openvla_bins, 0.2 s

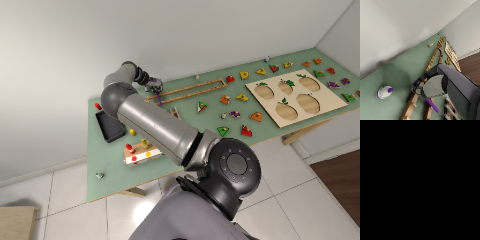R -124 -153 749, 0 52 85, 94 -28 18, 0, tips 13 30 105, 13 48 105, 5 37 60, -8 34 53. Base. Head -48 58. Camera 578, 0 -52 -85

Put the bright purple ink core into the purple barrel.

128 126 125 128 128 128 1 128 128 128 128 128 128 128 128 128 128 128 128 128 128 128 128 128
